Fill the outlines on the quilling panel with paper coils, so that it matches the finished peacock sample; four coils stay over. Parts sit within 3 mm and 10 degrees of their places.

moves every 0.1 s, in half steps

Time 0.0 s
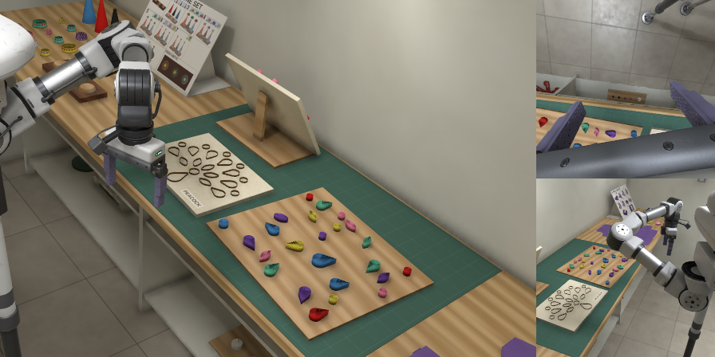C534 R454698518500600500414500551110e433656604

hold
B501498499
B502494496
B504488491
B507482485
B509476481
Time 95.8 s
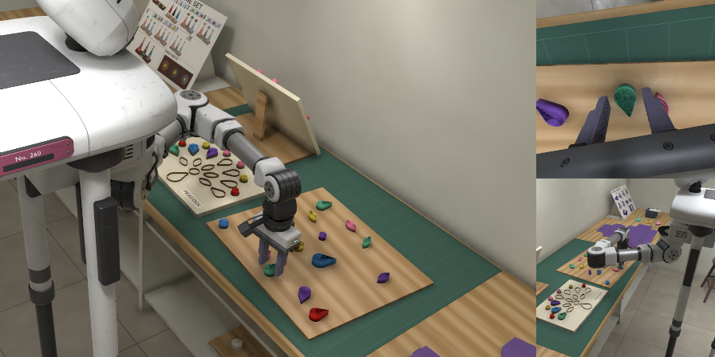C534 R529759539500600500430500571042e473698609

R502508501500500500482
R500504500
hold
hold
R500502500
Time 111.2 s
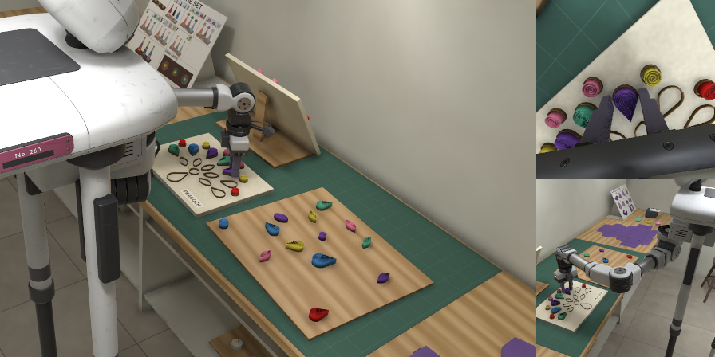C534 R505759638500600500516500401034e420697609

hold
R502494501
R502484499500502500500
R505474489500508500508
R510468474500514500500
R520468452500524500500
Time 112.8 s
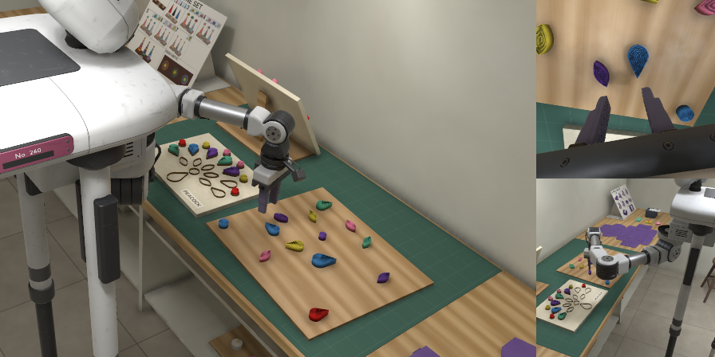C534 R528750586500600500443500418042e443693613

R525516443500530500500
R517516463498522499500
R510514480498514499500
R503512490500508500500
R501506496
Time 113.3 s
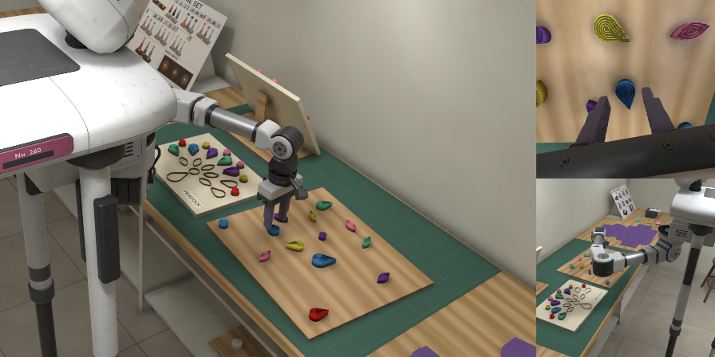C534 R532754577500600500429500430042e450695613

hold
hold
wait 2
R499508502
R499518502
R500522500
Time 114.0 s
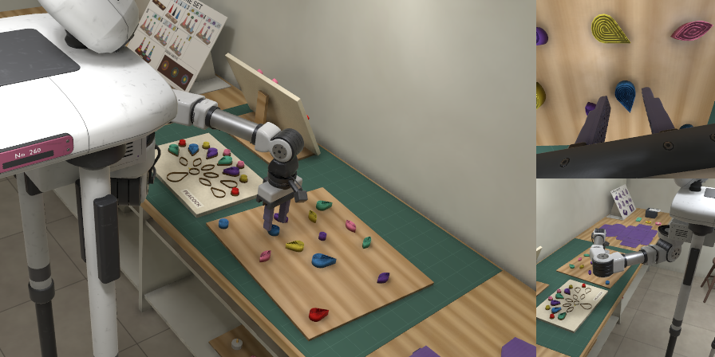C534 R532756577500600500429500430042e450695613

R500520500
R500514500
R500510500498500499482
hold
R500504500
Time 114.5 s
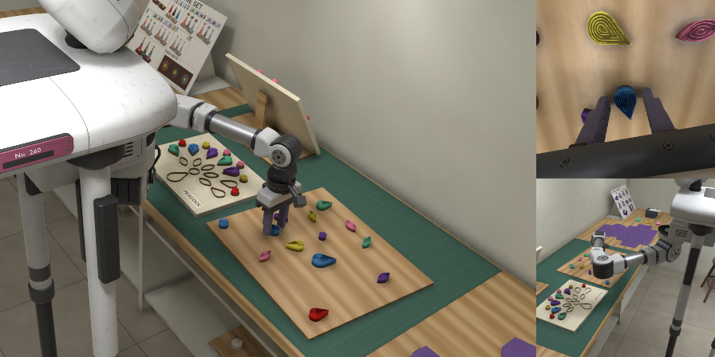C534 R532759577500600499429499430041e450697613

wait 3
R500500500500500500496
hold
hold
R500490500
R499478502
R495466511502498501500
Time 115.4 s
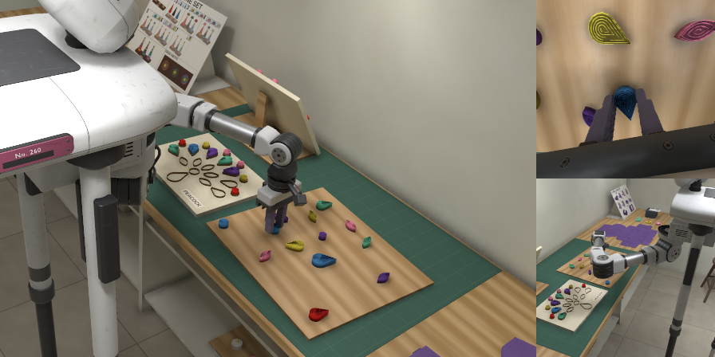C534 R532758577500600499428499430027e450696613

R487464523500494500500
R473466544500486500500
R460472568500480500500e436492498
R445480590500474500500e416494495
R436488607500472500500e407498490
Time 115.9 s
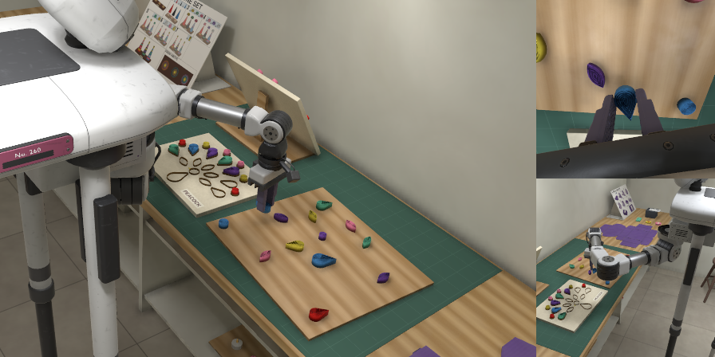C534 R524750590500600499438500421027e437693613

R432494614500470500500e411498485
R433498612500470500500e421498484
R438502601502470501500e437500486
R446506587502474501500
R460508566502478501500
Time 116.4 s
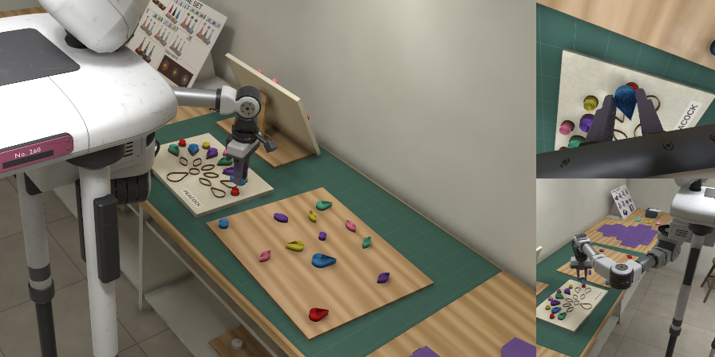C534 R508749616500600500461500408027e418693609

R472510546500484500500
R484514529499490502500
R491516516500494500500
R498514508
R499510502
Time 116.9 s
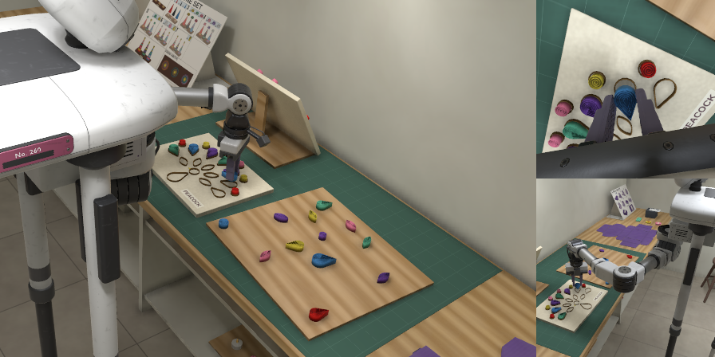C534 R504753624500600500469500405027e415694608

hold
hold
hold
R500508500
R500514500
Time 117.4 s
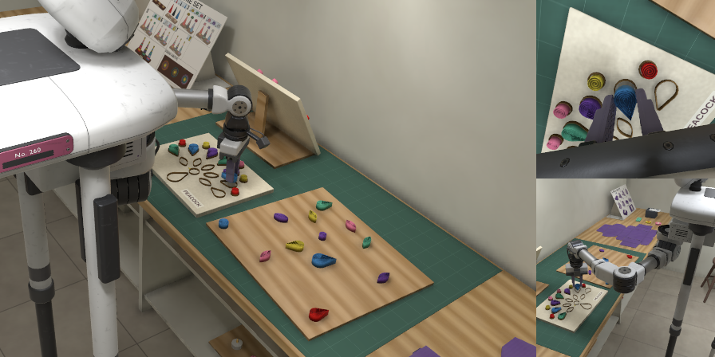C534 R504754624500600500469500405027e415695608

R500518500
R500516500
R500516500
R502512501
R502508501
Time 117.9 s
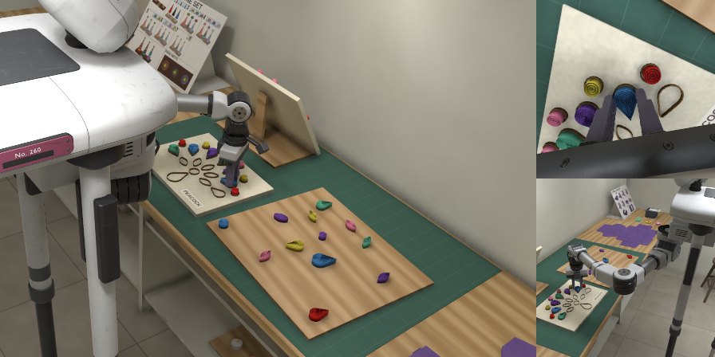C534 R504758624500600500469500405027e415697608

R500502500
hold
hold
R500502500500500500510
R500502500500500500507
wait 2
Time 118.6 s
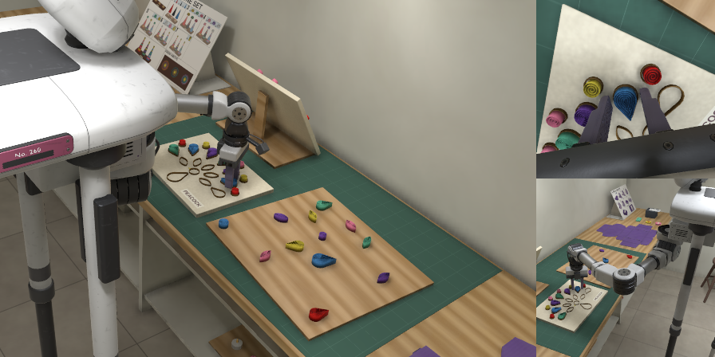C534 R504758624500600500469500405036e415697608

R500494500
R502484499
R511476497500496500508
R527470493500490500500
R548468487499484502500
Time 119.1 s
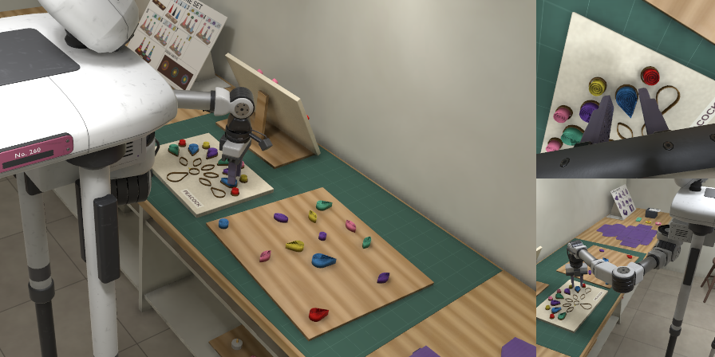C534 R506754623500600500472500404034e417695609

R568472482499480502500
R588480477500478500500
R603486473501474498500
R613492470500472500500e608500516
R615498468500472500500e612504507
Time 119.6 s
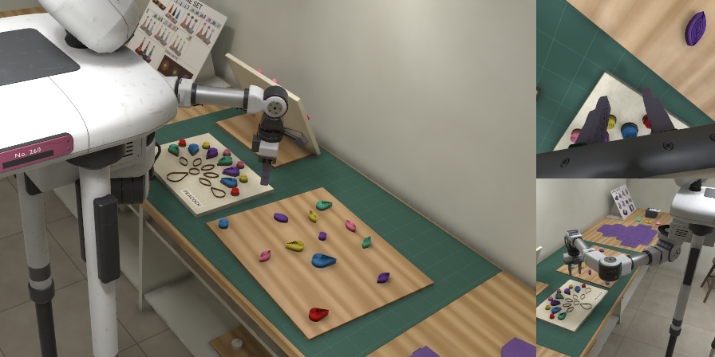C534 R529749618500600500492500400042e439692613

R615502470500472500500e612504501
R613504470501472498500
R606508472501474498500
R595512475500474500500
R576516480500476500500
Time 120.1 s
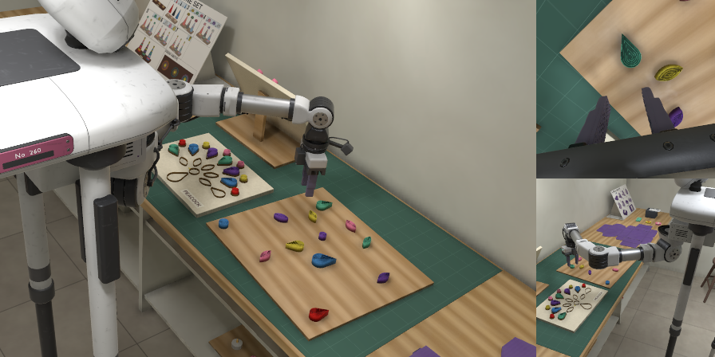C534 R556750610499600499517499401042e466693611

R556518485502480499500
R536516491502486499500
R520514495501492498500
R509510498
R504506499500498500500
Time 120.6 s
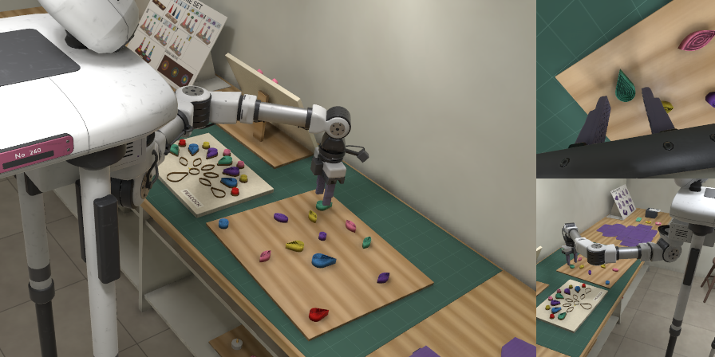C534 R565754608500600500528500404042e475694609

hold
R500500500500500500500
hold
R499504502
R500514500
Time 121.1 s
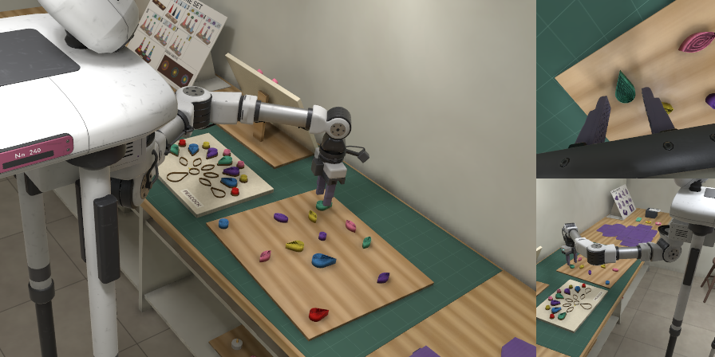C534 R566755608500600500528500404042e475695609

R500522500
R500522500
R502516501
R502512501
R500508500500500500482
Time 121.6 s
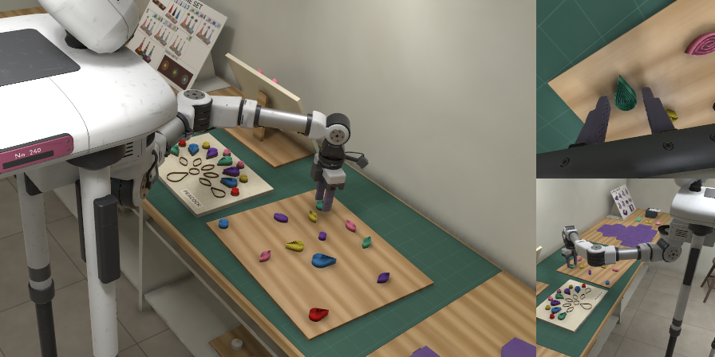C534 R566759608500600500528500404042e476697608

hold
R500502500
hold
hold
hold
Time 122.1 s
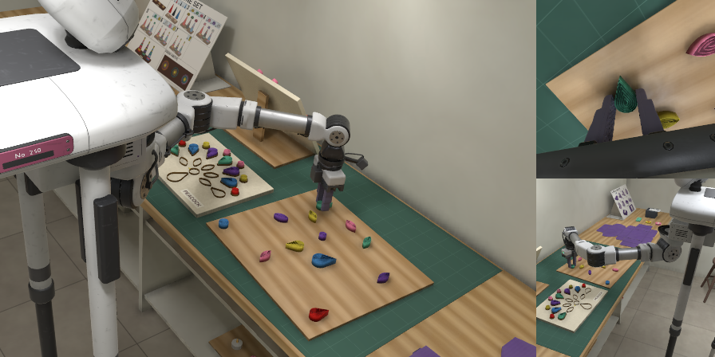C534 R566760608500600500528500404027e476697608

hold
hold
R500500500500500500496
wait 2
R500488500
R498476501
R489466501500492500500
R479464500500480500500
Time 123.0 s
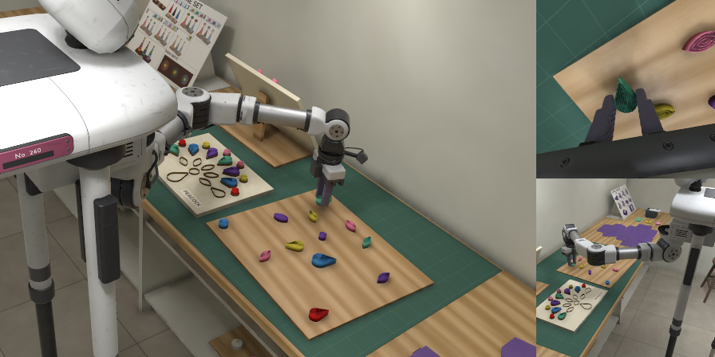C534 R564755608500600500532500405027e475695609

R462464502500464500500
R445470505500452500500
R424480505500438500500e426496518
R409488505500428500500e412500518
R403494505499422502500e405504512
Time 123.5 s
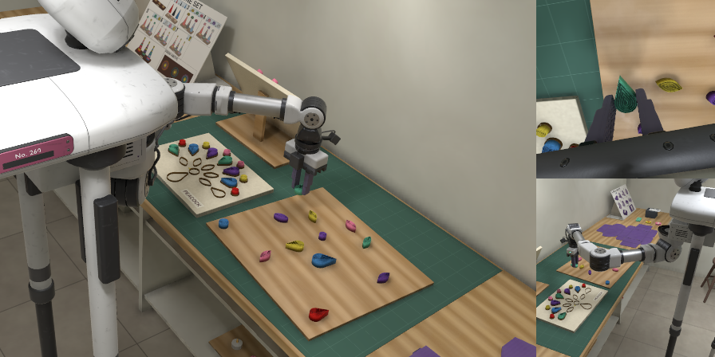C534 R547749609501600501574500433027e459692613

R403498505498422501500
R403502505498422501500
R403502505500422500500
R403500505500422500500
R403500505499422502500
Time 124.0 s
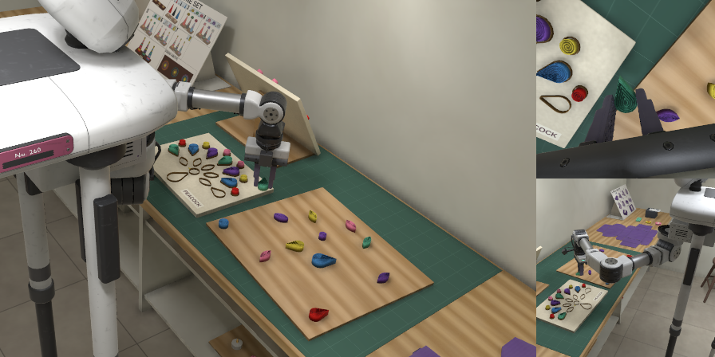C534 R522749610501600500600499495027e434693613

R403500505498422501500
R405500506499422502500
R415502505500428500500
R428504504500434500500
R445510503499446502500
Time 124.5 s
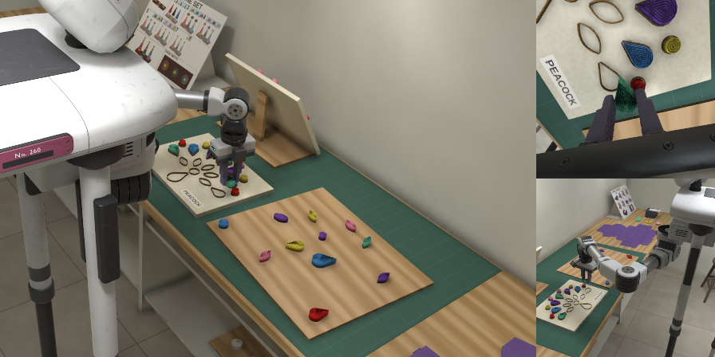C534 R501750611501600500583499556027e412693607

R460512503499456502500
R477516502500472500500e476514489
R487516501500486500500e485516494
R494514500
R498510499500498500500
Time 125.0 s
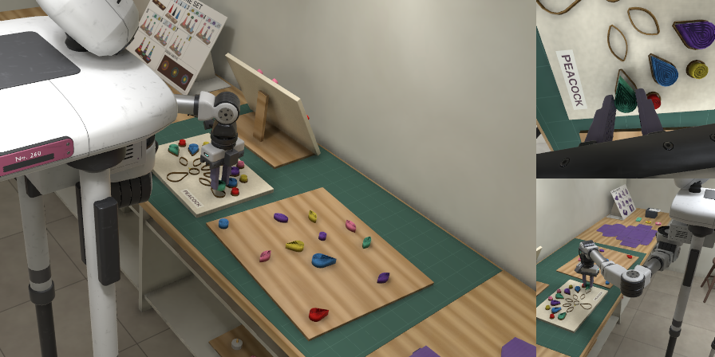C534 R496753612500600500572500569027e406695604

R500506500
hold
hold
hold
R502506501
R502512501
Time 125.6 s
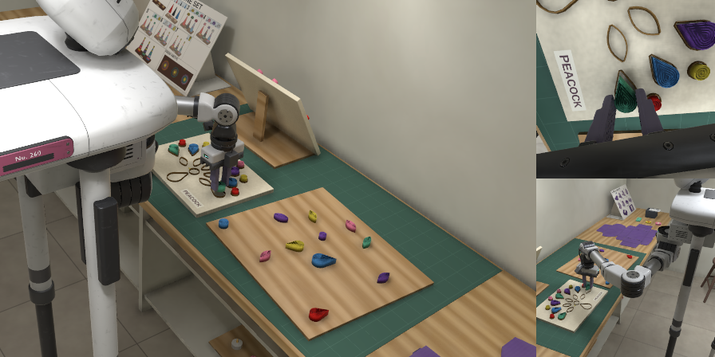C534 R496755612500600500572500570027e406696604

R500518500
R500518500
R500514500
R500512500
hold
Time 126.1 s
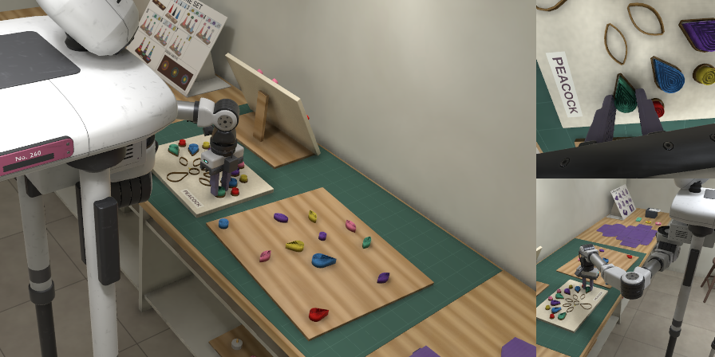C534 R496758612500600500572500570027e406698604

hold
hold
R500500500500500500510
R500500500500500500507
hold
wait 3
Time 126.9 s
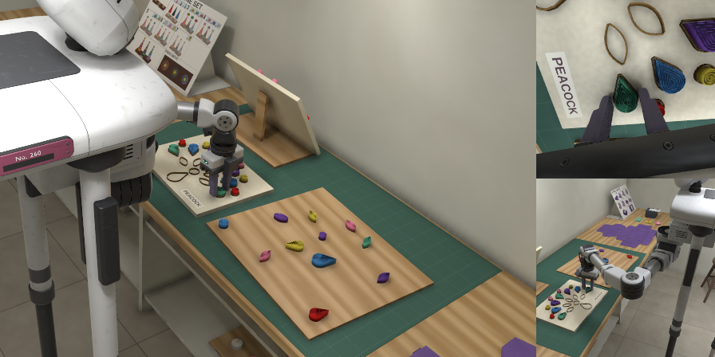C534 R496758612500600500572500570034e406698604

R500496500
R501486498500502500500
R505474489500510500500
R513468475500522500497
R524468453500536500500
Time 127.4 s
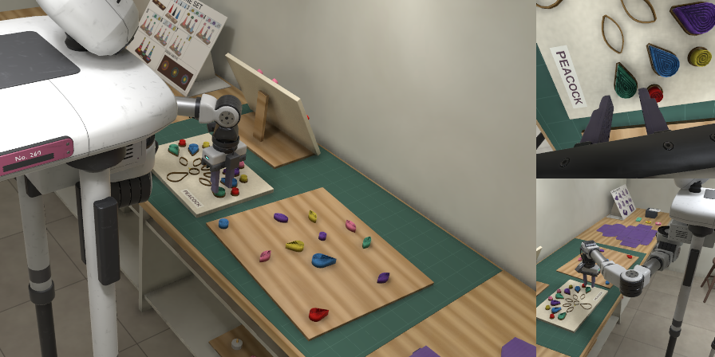C534 R498753608500600500579500562034e407695604

R534472433500550500500
R544478413500558500500
R550486398499564502500
R555492389499568502500e585504529
R555498387498570499500e593506524
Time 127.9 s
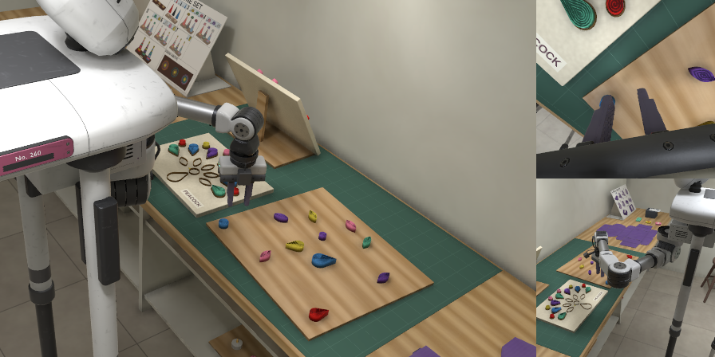C534 R510749584499600500599500512031e422692610

R555502387498570499500e607504520
R555504387500570500500e616502516
R553506395500568500500
R548512405498566499500
R538514424498558499500
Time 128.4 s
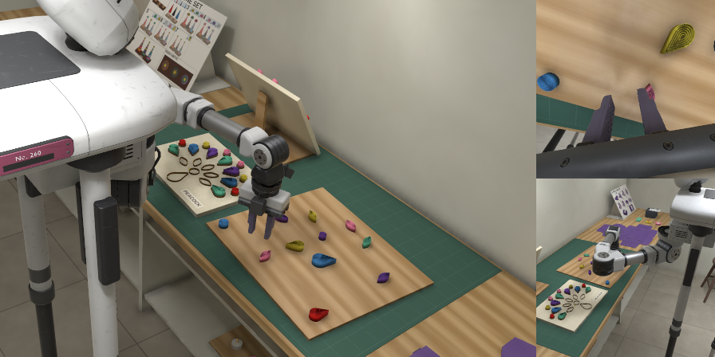C534 R523751558500600500588500453031e450693613

R529516444498548499500
R517516463500534500500
R510516480500522500500
R505510491501512498500
hold
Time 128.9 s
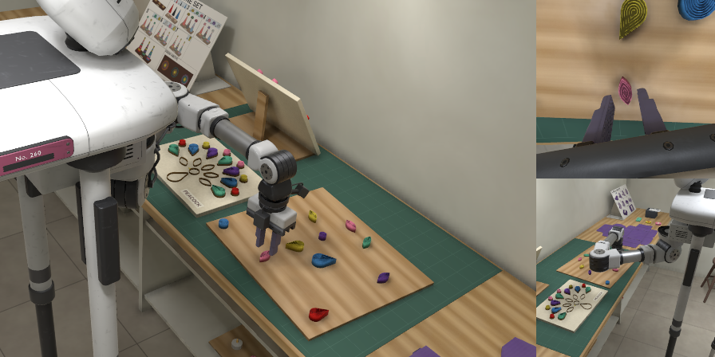C534 R527754551500600500575500434031e461695612

hold
hold
hold
R499510502
R501520502
R502522501
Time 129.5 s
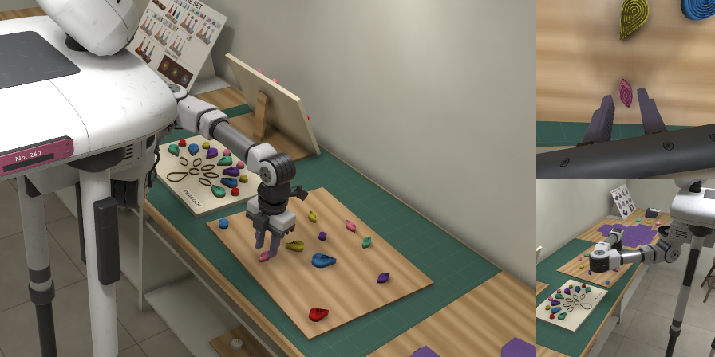C534 R527757551500600500575500434031e461696612

R500518500
R500514500
R500510500498500499482
R500506500
R500504500
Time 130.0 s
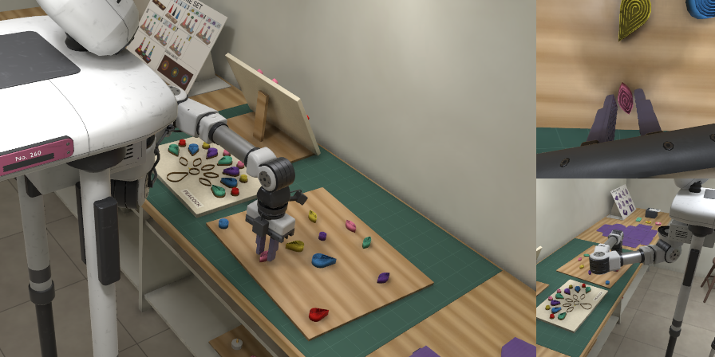C534 R527760551500600499575499434018e460697612

hold
hold
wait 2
R500490500
R499478502
R493466509502506501500
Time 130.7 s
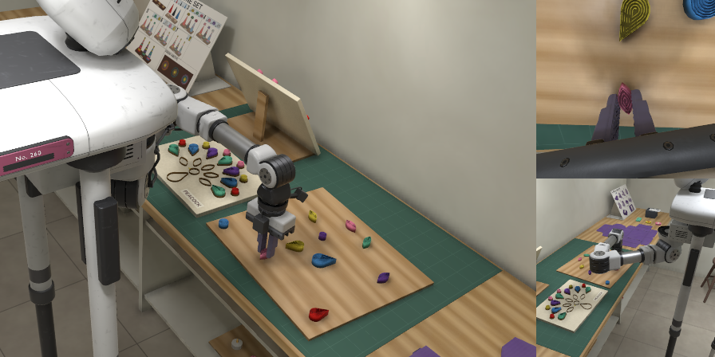C534 R527757551500600500575500434017e460696612

R488464521502514501500
R475466543500528500500e446488507
R463472562499538502500e419494508
R452480582499548502500e393500505
R441488596500556500500
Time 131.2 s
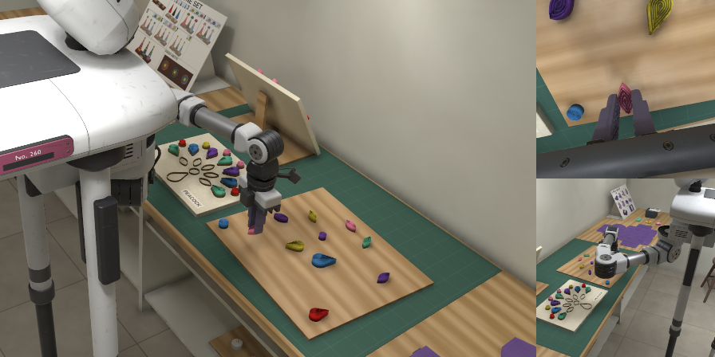C534 R518749566500600499551500414017e444693613

R437496605500560500500
R437498605502562501500
R439500605501562502500
R439500605502560501500
R439500605502560501500e416508468
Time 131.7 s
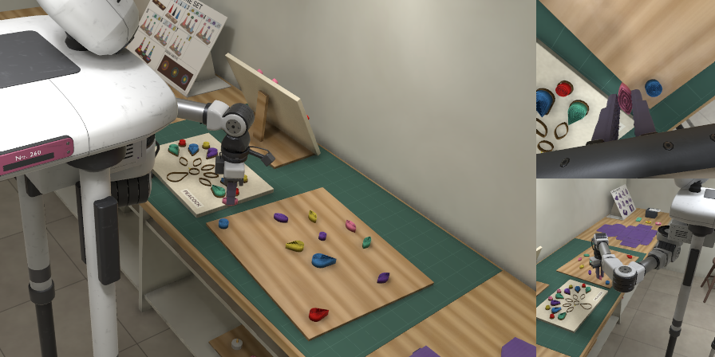C534 R502749592500600500500500400017e415694608

R437500605502560501500
R437500603499562502500
R439500605499562502500
R439500605502562501500
R439500605502560501500
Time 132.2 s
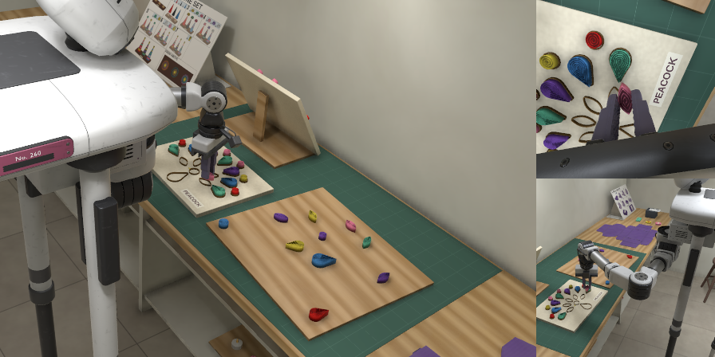C534 R486749619500600500449500414017e399695600

R437500603502560501500
R440500601500560500500e480502488
R445502592500558500500e488506490
R452504580502552501500e497506497
R464506560502544501500
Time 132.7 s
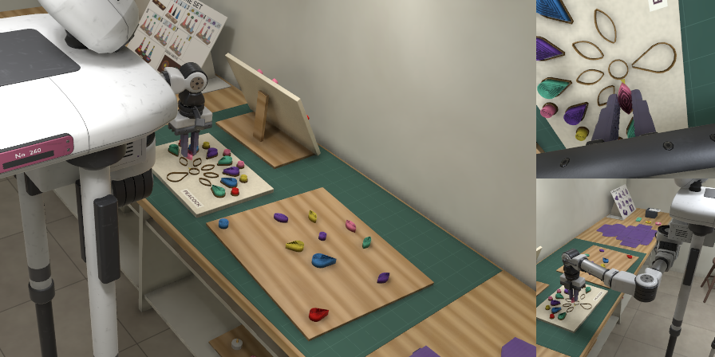C534 R471750642500600500414500448017e394695597

R476514541502534501500
R487514525502522501500
R494514515500512500500
R498512508
R499510502500502500500
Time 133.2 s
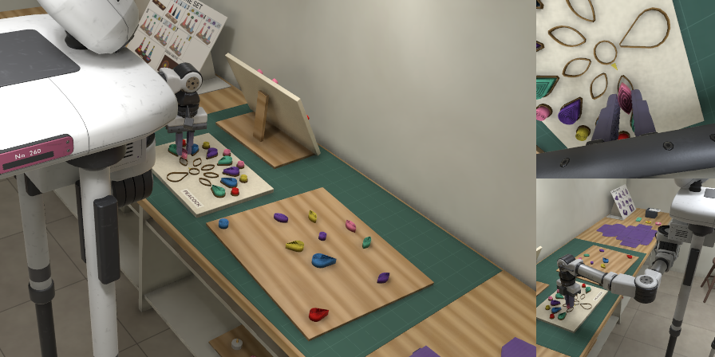C534 R469753648500600499408500461017e394697597

R500506500
hold
hold
R501506498
R501514498
R500518500
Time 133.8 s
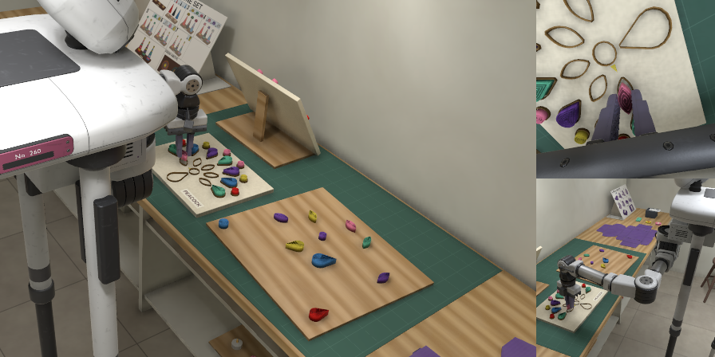C534 R469755647500600500408500461017e394697597

R500516500
R500514500
R500512500
R500508500
hold
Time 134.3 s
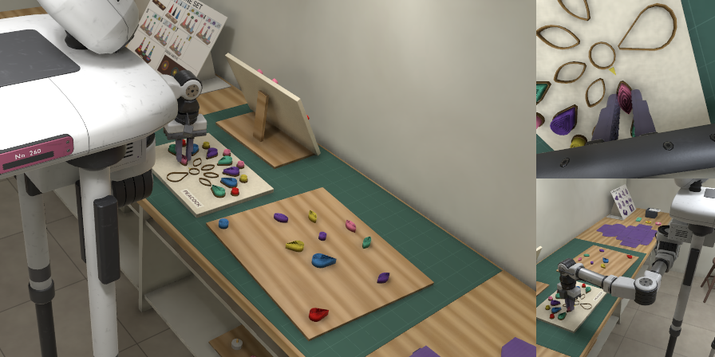C534 R469758647500600500408500461017e394699597

hold
R500500500500500500510
R500500500500500500507
hold
hold
hold
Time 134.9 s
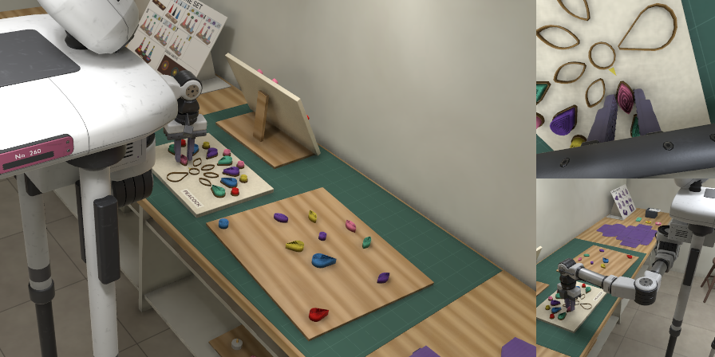C534 R469758647500600500408500461024e394699596

R502492499
R505482497500498500508
R514472487500494500500
R527468477500490500500
R546470461500484500500
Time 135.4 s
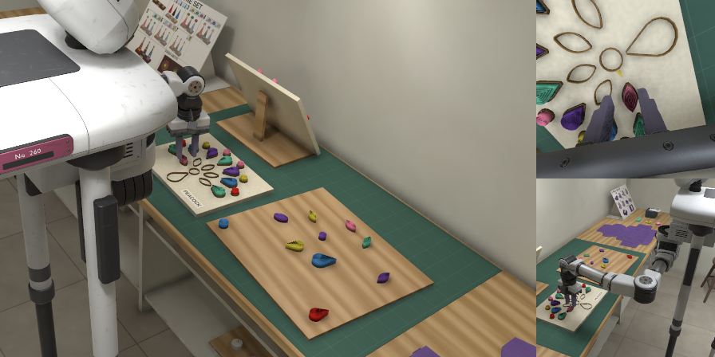C534 R472753645500600500409500458032e395697597

R561474447500480500500
R577482435500476500500
R587490427500474500500
R592496424500474500500e557502533
R593500423498474499500e564506531
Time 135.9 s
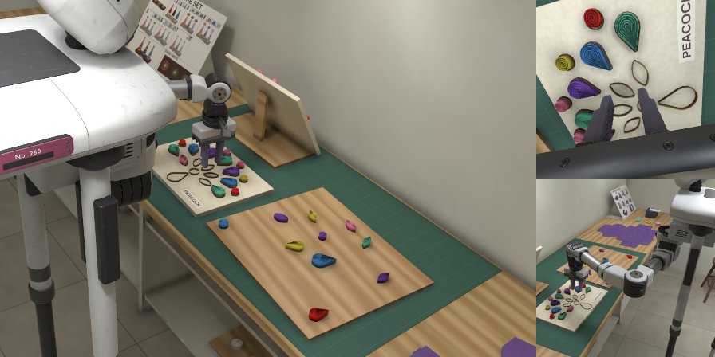C534 R491749629500600500420500440032e405694603

R591500422498474499500e568504532
R591498422500474500500
R591504422500474500500
R593498423501472498500
R591502422499472498500
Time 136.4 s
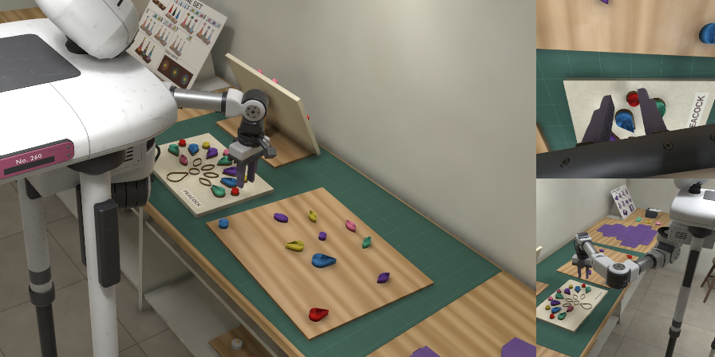C534 R515749609499600500436500423032e425694611

R590506426499474498500
R582510432498476499500
R571512441500476500500
R552514455500480500500
R536516469501484498500
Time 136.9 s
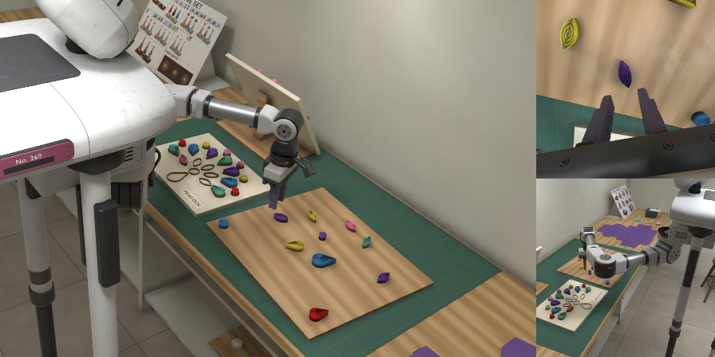C534 R534752593499600500454500411032e447694613

R521516483501488498500
R513514491e515522498
R505508497500498500500
hold
hold
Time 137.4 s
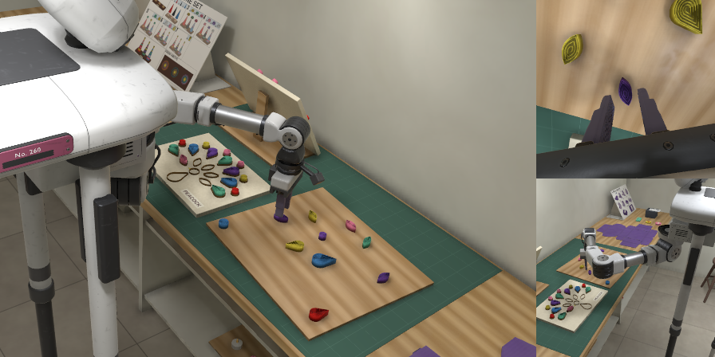C534 R537754590500600500459500409032e450697613

hold
hold
hold
R500510500
R500518500
R500522500
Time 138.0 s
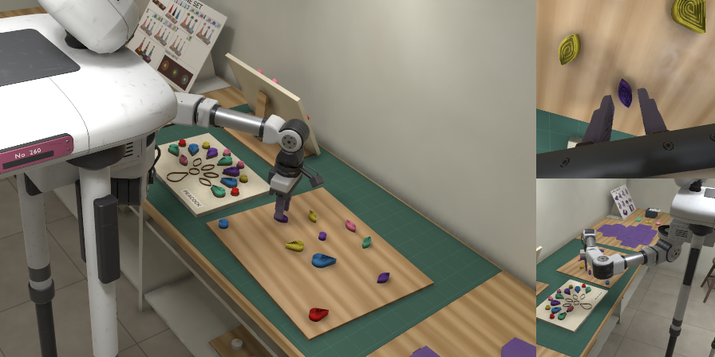C534 R537757590500600500459500409032e450698613

R501518502
R500514500
R500510500498500499482
R500506500
R500504500
